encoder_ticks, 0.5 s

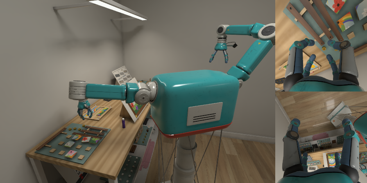R joints 17 146 1 106 -31 94 105, 279 -396 465, 0 0 -100, 0 100 0, 126, tips 0 -73 123, 72 0 123, 0 72 123, -72 0 123. L joints 6 100 -23 90 -80 73 155, 330 631 125, -1 1 -100, -92 40 1, 49, tips 0 31 123, 32 0 123, 0 -31 123, -31 0 123. Torso joints 517. Base. Camera -673 452 654, 92 -20 -35, -23 -97 -4
2245,3713,2064,3249,1696,3113,3240,126,0,-73,123,72,0,123,0,72,123,-72,0,123,2120,3183,1785,3072,1136,2882,3806,49,0,31,123,32,0,123,0,-31,123,-31,0,123,517,0,0,2048

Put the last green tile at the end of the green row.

2245,3714,2064,3249,1697,3113,3241,126,0,-73,123,72,0,123,0,72,123,-72,0,123,1986,3477,1614,3285,1388,2544,3283,50,0,32,123,32,0,123,0,-31,123,-32,0,123,517,1,0,2048
